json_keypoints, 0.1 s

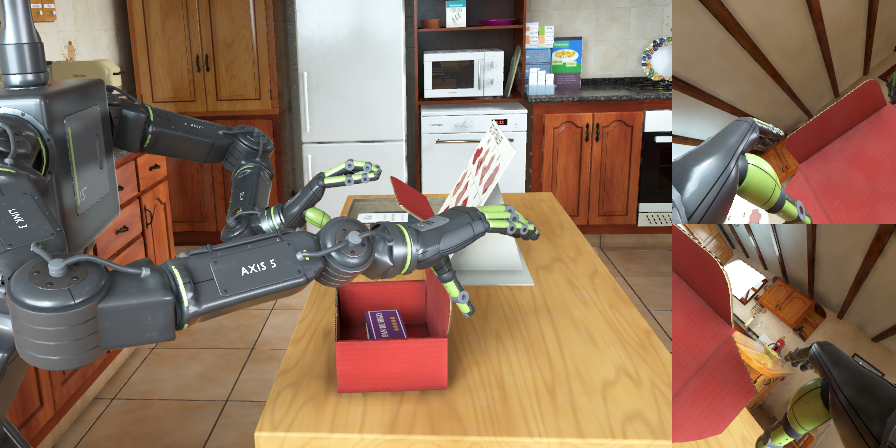R 667 -242 205, 68 24 -69, 60 34 72, 96, tips 15 -12 123, 21 106 124, 4 106 125, -13 107 122, -28 104 102. L 522 61 215, 97 -12 -22, -21 8 -97, 96, tips 15 12 123, 21 -104 125, 4 -106 126, -12 -107 122, -28 -104 102. Base. Camera 478 -1135 518, 0 96 -27, 100 -1 -4
{"right": {"points": [584.9, -270.6, 287.9, 631.9, -261.9, 163.4, 702.0, -221.9, 246.8], "thumb": [15.0, -12.3, 122.9], "index": [21.1, 105.7, 124.2], "middle": [4.2, 106.2, 125.0], "ring": [-12.9, 106.7, 121.8], "little": [-27.8, 104.3, 102.1]}, "left": {"points": [406.0, 75.4, 240.7, 510.1, 65.4, 158.0, 534.3, 55.6, 271.0], "thumb": [15.0, 12.4, 122.9], "index": [21.0, -104.2, 124.8], "middle": [4.3, -106.1, 125.6], "ring": [-12.1, -106.6, 121.9], "little": [-27.7, -104.0, 102.4]}, "base": [0.0, 0.0, 0.000]}

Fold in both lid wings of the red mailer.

{"right": {"points": [585.5, -270.8, 287.3, 632.4, -262.1, 162.8, 702.6, -222.1, 246.1], "index": [21.1, 105.9, 124.2], "middle": [4.2, 106.4, 125.0], "ring": [-12.8, 106.2, 121.8], "little": [-27.7, 104.2, 103.0]}, "left": {"points": [439.6, 122.5, 257.0, 527.8, 110.8, 157.7, 568.9, 91.2, 264.3], "thumb": [14.9, 12.6, 123.4], "index": [21.0, -104.7, 124.8], "middle": [4.4, -105.7, 125.3], "little": [-28.0, -105.0, 102.2]}, "base": [0.0, -0.1, 0.000]}
